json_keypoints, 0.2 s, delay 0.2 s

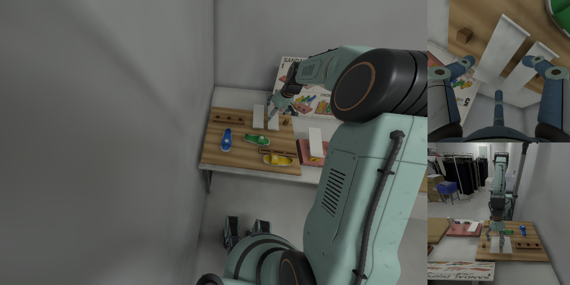R 603 -27 911, 20 0 -98, 1 100 1, 92, tips 0 -54 147, 47 27 146, -46 27 147. Base. Camera 43 219 1464, 52 7 -85, 13 -99 0
{"arm": {"points": [578.1, -27.6, 1028.7, 602.2, -83.0, 910.9, 603.0, 28.8, 911.5], "thumb": [0.0, -54.3, 146.8], "index": [46.5, 26.9, 146.2], "middle": [-46.4, 27.0, 146.6]}, "base": [0.0, 0.0, 0.000]}

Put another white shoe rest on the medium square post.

{"arm": {"points": [578.6, -27.0, 1018.7, 602.6, -82.2, 900.7, 603.8, 29.8, 901.7], "thumb": [0.0, -54.1, 146.8], "index": [46.7, 26.9, 146.2], "middle": [-46.7, 27.1, 146.6]}, "base": [-0.2, -0.1, 0.000]}
